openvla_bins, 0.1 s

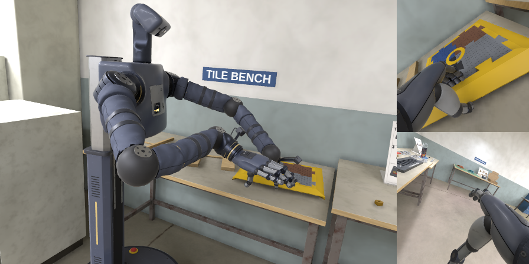R 215 165 818, 43 90 13, 65 -20 -74, 96, tips 15 -36 106, 22 130 107, 4 130 108, -12 131 104, -31 125 83. L 364 231 1252, 8 93 36, -39 36 -85, 50, tips 15 -14 124, 21 -79 125, 4 -79 125, -13 -80 122, -28 -76 109. Base. Camera 530, 6 -97 -24

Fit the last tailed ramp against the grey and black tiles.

128 128 128 128 128 128 255 128 128 128 128 128 128 128 128 128 128 128 128 128 128 128 127 128 128 128 128 128 94 128 128 128 128 128 128 128 128 128 128 128 128 128 128 128 128 128 128
